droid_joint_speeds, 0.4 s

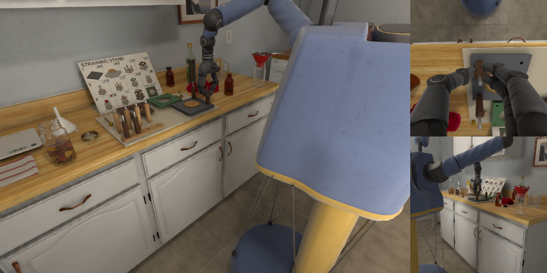R joints 128 41 -118 130 -71 20 104, 586 -195 1014, 1 0 -100, 33 95 0, 11, tips 0 -18 176, 15 16 178, -15 16 177. Torso joints 623. Base. Camera -37 776 1426, 48 -71 -52, -84 -54 -2

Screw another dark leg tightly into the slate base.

[-0.02, 0.00, 0.03, 0.01, -0.03, 0.00, 1.26, 1.00, 0.000, 0.000, 0.000, 0.000, 0.000, 0.000, 0.000, 0.000, 0.000, -0.001, 0.000, 0.000, 0.000]
